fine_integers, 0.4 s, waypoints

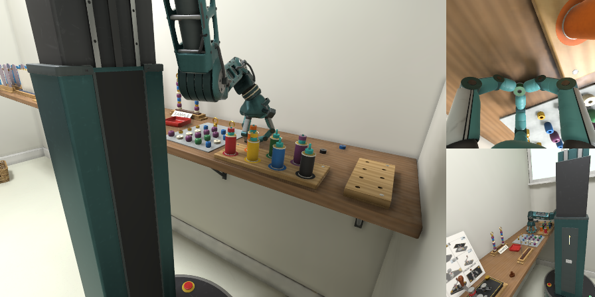R 49 402 2, 1 0 -100, -90 -44 -1, 16, tips 0 -18 136, 13 7 136, -14 8 136. Base. Camera 373 -322 278, -49 80 -36, 85 53 3
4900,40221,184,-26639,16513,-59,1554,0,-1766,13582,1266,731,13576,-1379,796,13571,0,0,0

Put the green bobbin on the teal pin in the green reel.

5667,39494,5871,-26709,16392,-46,54,0,-1039,13166,324,165,12877,-523,322,12895,-1,-1,1
